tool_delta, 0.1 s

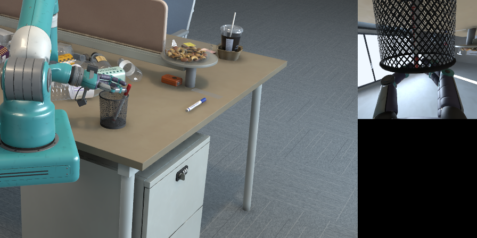R -124 641 1686, 95 26 20, -20 0 98, 13, tips 0 -14 122, 10 14 123, -10 13 123. Camera 761, 3 40 92, 100 -8 0

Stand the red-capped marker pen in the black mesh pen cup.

R500500500500500500505t500498500i500503500m500503500
